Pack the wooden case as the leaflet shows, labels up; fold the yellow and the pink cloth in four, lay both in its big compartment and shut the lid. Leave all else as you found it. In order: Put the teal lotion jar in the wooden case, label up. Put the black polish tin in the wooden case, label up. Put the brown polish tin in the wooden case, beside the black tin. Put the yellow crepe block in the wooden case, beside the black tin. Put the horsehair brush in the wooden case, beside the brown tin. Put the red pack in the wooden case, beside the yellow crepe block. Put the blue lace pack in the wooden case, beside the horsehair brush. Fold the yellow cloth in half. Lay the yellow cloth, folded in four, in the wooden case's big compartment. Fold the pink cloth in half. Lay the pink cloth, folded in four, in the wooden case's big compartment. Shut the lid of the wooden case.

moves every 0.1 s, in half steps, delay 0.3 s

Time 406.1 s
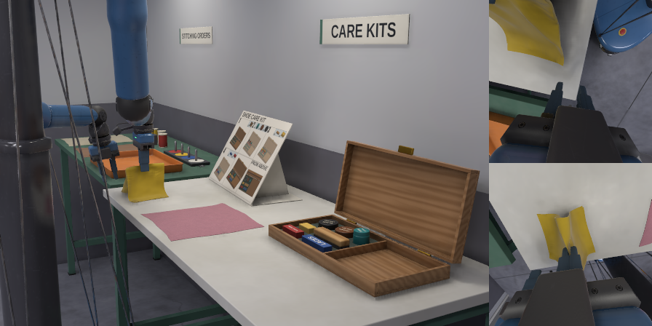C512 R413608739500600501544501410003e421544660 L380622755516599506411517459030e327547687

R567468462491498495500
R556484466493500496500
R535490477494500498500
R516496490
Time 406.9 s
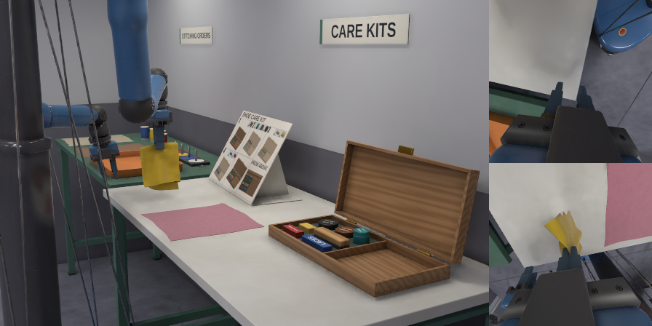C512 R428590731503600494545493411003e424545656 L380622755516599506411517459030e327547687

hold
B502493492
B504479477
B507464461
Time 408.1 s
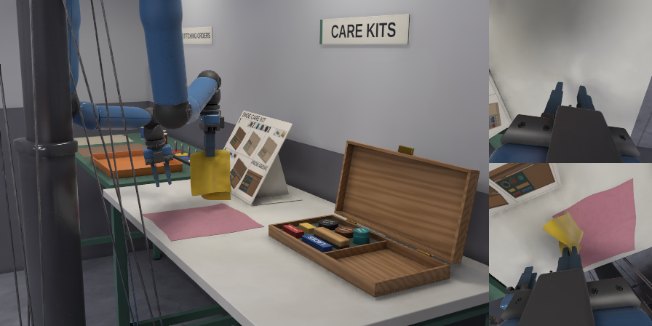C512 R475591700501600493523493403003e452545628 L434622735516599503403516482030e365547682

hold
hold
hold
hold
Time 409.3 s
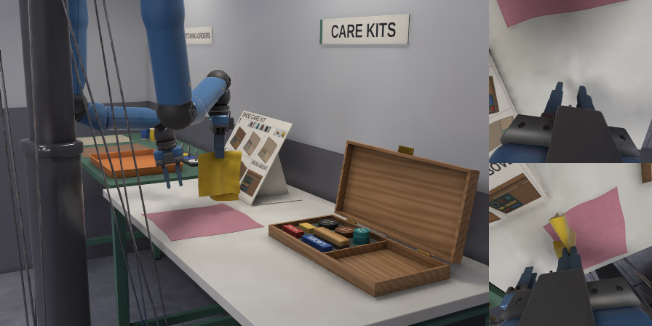C512 R480590694502600493519493402003e456545623 L440622731517599502402517485030e371547680

R534496454501500498500
R548494434500500496500
R558494421498500495500
R566494414498500495500
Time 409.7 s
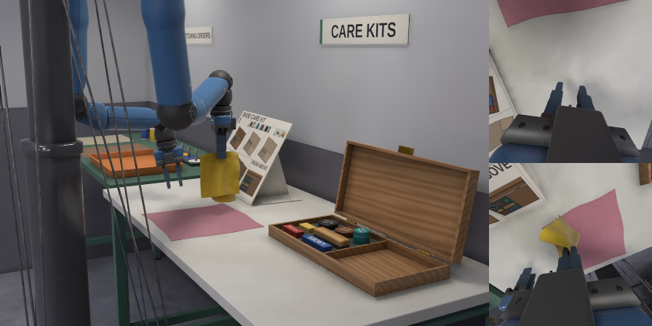C512 R482590692501600493519493402003e455546621 L440622731516599502402517485030e371547680

R567494412496498494500
R568494410
R567494412494498495500
R567492412491498496500
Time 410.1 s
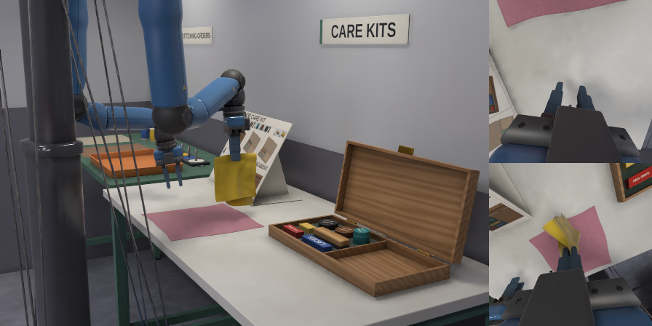C512 R494589675504600493519493402003e453547611 L440622731517599502402517485030e371547680

R568492410489498495500
R566492409487498494500
R566492409487496494500
R568492410485496495500
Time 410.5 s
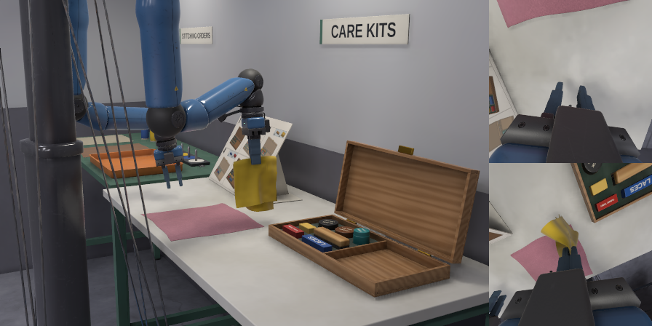C512 R509587656507599490520488403003e451547606 L440622731517599502402517485030e371547680

R569492408482496496500
R569492408482496496500
R567492408481496493500
R567492408481494493500
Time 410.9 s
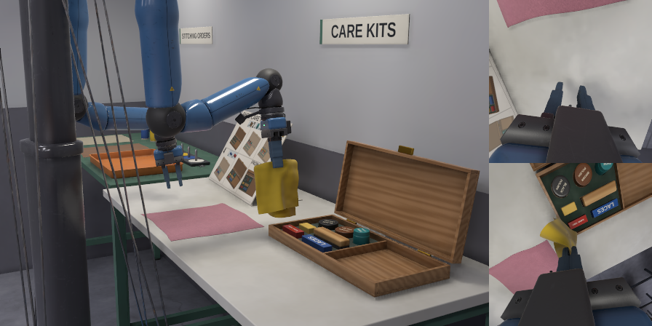C512 R524586636511598481522479405003e451547606 L440622731517599502402517485030e371547680

R569494408478494494500
R569496408478494494500
R570496407478494494500
R570496407478494494500
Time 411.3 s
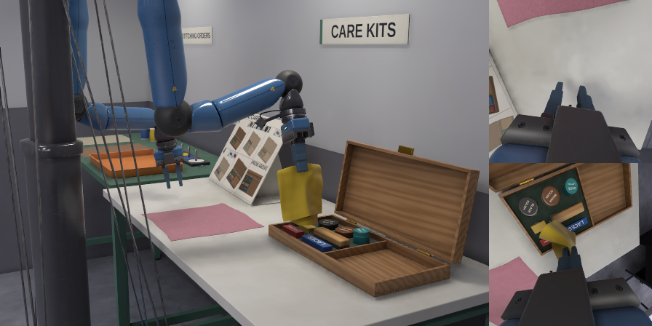C512 R538584615515594469524466409003e456547608 L440622731517599502402517485030e371547680

R569498408478494494500
R569500408479492493500
R571502409479492493500
R570504411479492493500
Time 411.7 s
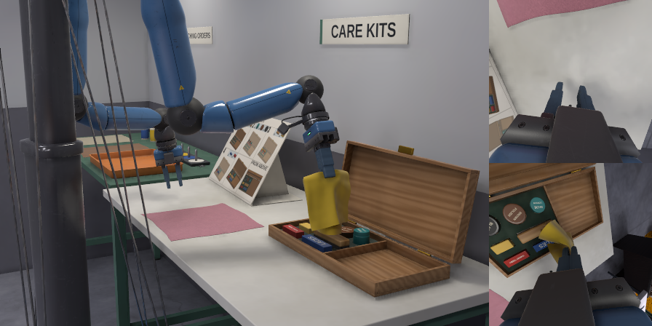C512 R553584595519588456527452416003e464546608 L440622731517599502402517485030e371547680

R570504411481492493500
R570506411481492493500
R572508412481492493500
R569512413481492493500
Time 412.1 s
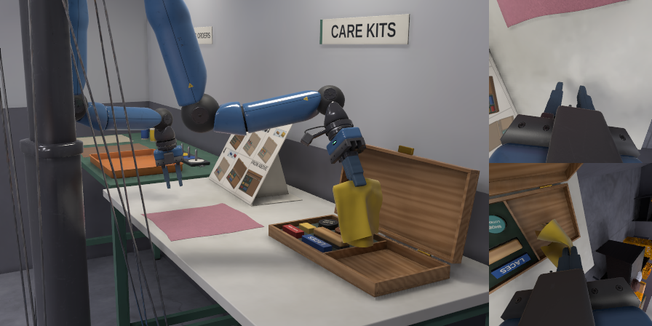C512 R568585575525579444529439426003e474544606 L440622731517599502402517485030e371547680

R563522421483492494500
R554532437487494494500
R528546473498496499500
R500558513507498503500
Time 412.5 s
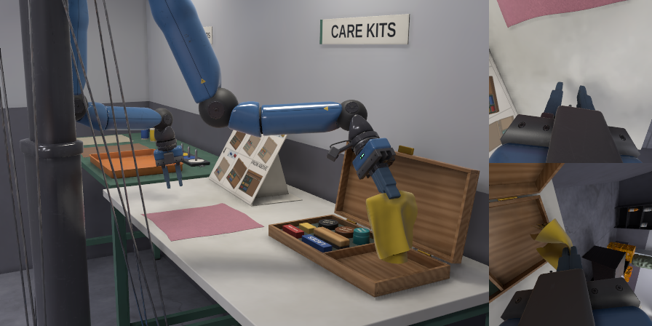C512 R583587555532570435530428437003e485540602 L440622731517599502402517485030e371547680

R485558537513498506500
R479550545515500507500
R475544548515500507500
R475542548516500508500
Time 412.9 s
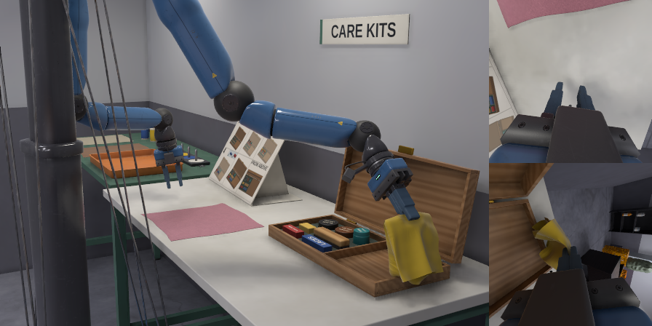C512 R589597548533568435531427440003e493536599 L440622731516599502402517485030e371547680

R476544546516500508500
R477544545517500510500
R478542543517500510500
R480540544518498508500
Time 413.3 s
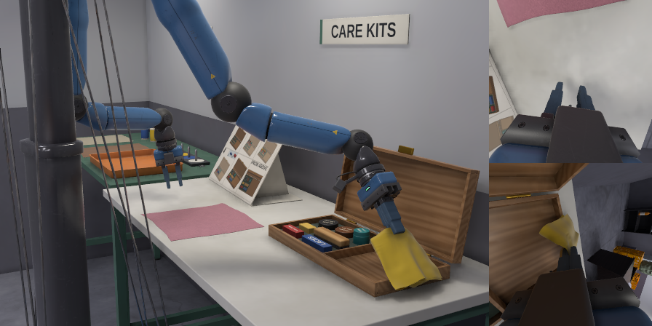C512 R584608559530576443535436432003e491537601 L440622731517599502402517485030e371547680

R477540545518498508500
R478538543520500509500
R479536541519500511500
R480534539517500510500
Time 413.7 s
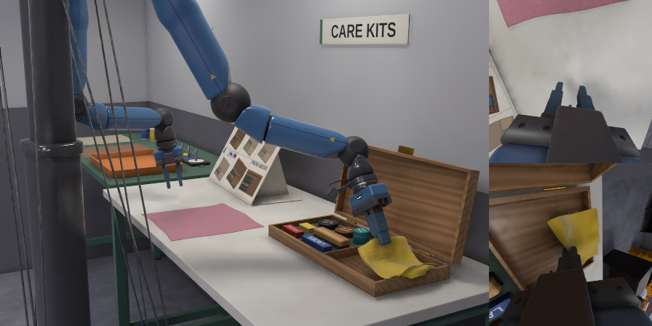C512 R579617568524585453539447425003e491538602 L440622731516599502402517485030e371547680

R483528532513500506500
R486520525509500504500
R491510514
R497502505502500501500
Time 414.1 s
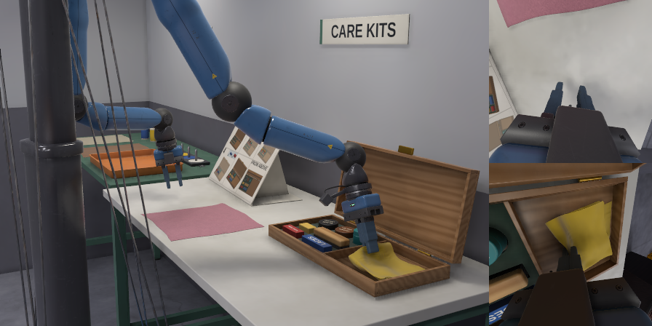C512 R574626577518592466543461418003e492537603 L440622731517599502402517485030e371547680

hold
hold
hold
hold
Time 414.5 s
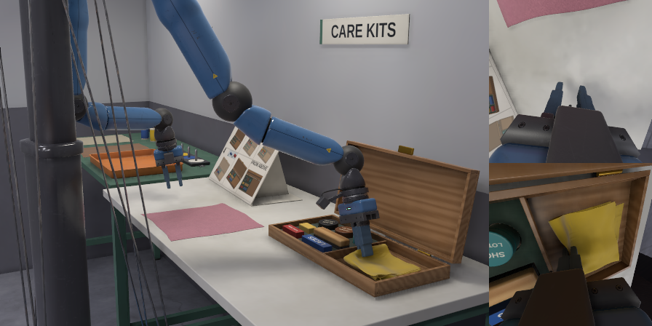C512 R572628581516594469543465417003e492537603 L440622731517599502402517485030e371547680

R501500498
R502500496
hold
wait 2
R500500500500500500521 L500500500500500500506
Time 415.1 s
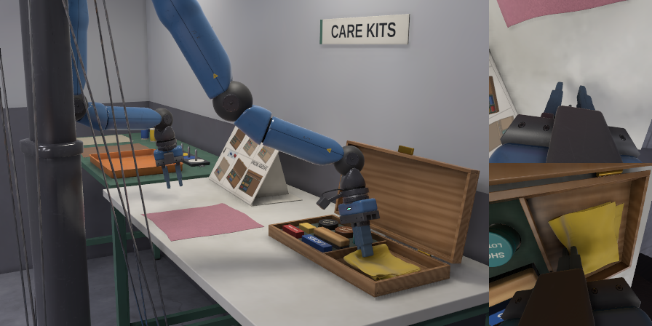C512 R573628581516594469543465417003e492537603 L440622731517599502402517485030e371547680

hold
hold
hold
hold
hold
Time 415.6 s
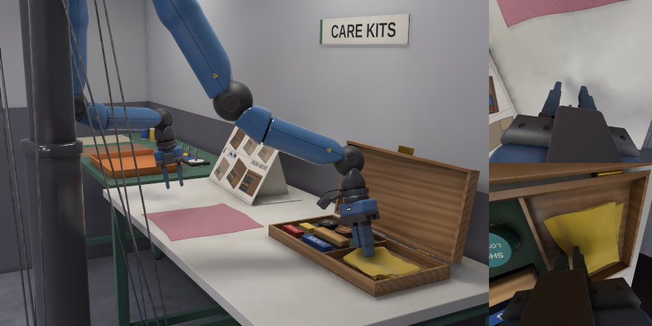C512 R573629581516594469543465417020e492537603 L440622731516599502402517485036e371547680

R497492501 L503498495
R495482506 L504496486499498502500
R491468514 L511494472500494504500
R489452519 L517492453499488506500
R478446527502492501500 L526488435498486508500
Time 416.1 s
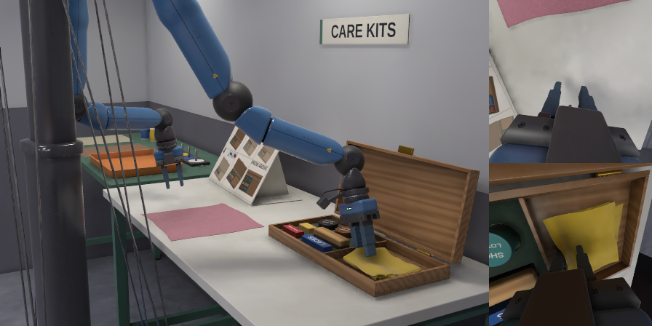C512 R573628581516594469543465417024e492537603 L440622731517599502402517485036e371547680

R463452538505478504500 L531484424498484508500
R449464543507470508500 L534484417497482507500
R444474545507466508500 L535484415496482509500
R443482546507464508500 L534486417496482509500
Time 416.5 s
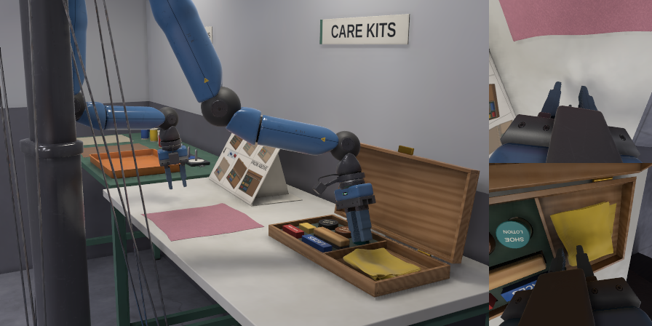C512 R570618585517594470545466418024e483541605 L444620721511599502403512478036e369547681

R441488547506464507500 L533492420496482509500
R437492550506466507500 L526504435496486509500
R433496555505466509500 L518516460496492505500
R429500558505466509500 L509518480497496501500
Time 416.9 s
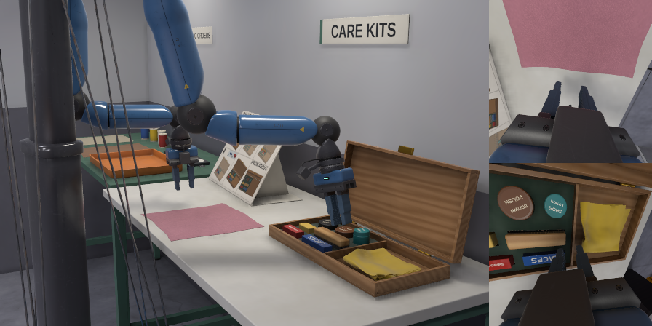C512 R558612595518596480566473430024e468545606 L452617702505600502407505465036e372547685

R424504560505466509500 L502510492
R421506561505464509500 L501504498
R419508561505464509500
R416510562502466510500
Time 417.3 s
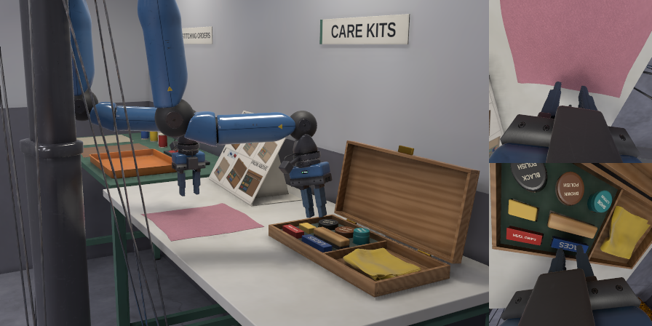C512 R543611607516598488584480449024e454547606 L456619692500600500409500458036e377547686

R415510560502466510500 L500498500
R416510558503464508500
R416508554503464508500
R415506551501466507500
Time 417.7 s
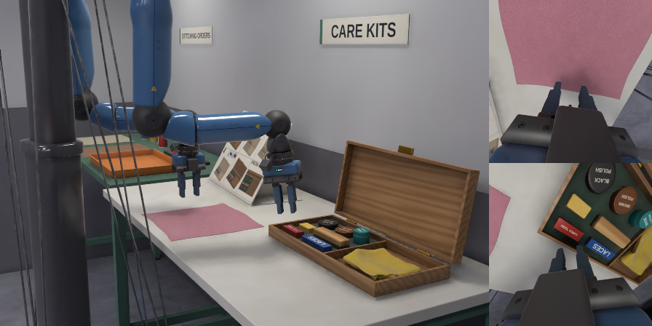C512 R525612620512599494595486473024e441547603 L456620692500600500409500458036e377547686

R416506547501466507500
R418506544503464508500
R419506542503464508500
R420508540501466507500
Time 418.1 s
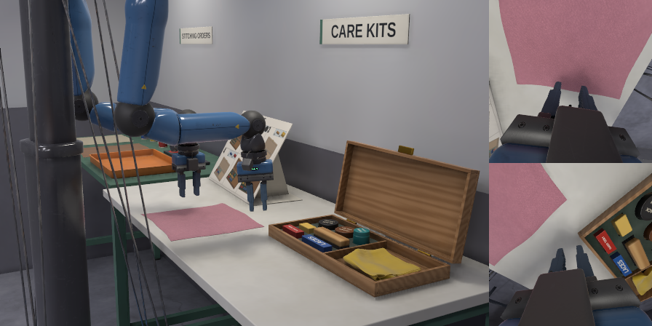C512 R506614633508600497600492500024e432545596 L456620692500600500409500458036e377547686

R423510537501468507500
R436514530502472505500
R453522520502480505500
R474520514501488503500
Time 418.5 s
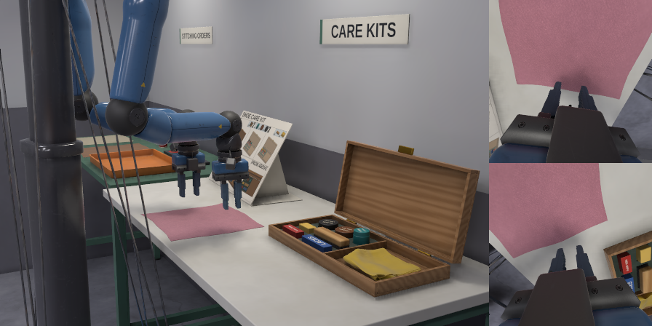C512 R488616642503600499596497527024e431543586 L456620692500600500409500458036e377547686

R490510508
hold
hold
hold
